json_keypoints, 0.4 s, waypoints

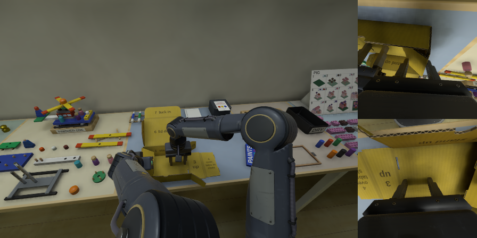R 486 -55 15, 1 0 -100, 0 100 0, 54. L 468 93 60, 61 -14 -78, 9 99 -10, 46. Base. Camera 56 -10 614, 78 -9 -61, -11 -99 0
{"right": {"points": [484.2, -54.7, 134.8, 485.7, -91.5, 14.7, 485.4, -17.7, 14.8]}, "left": {"points": [394.5, 109.8, 153.2, 470.9, 125.8, 56.3, 465.0, 60.8, 63.1]}, "base": [0.0, 0.0, 0.000]}

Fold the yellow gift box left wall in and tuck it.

{"right": {"points": [482.6, -56.5, 120.2, 482.8, -93.5, 0.2, 482.4, -19.4, 0.3]}, "left": {"points": [409.0, 99.0, 123.6, 489.7, 112.5, 34.6, 489.3, 83.0, 34.6]}}
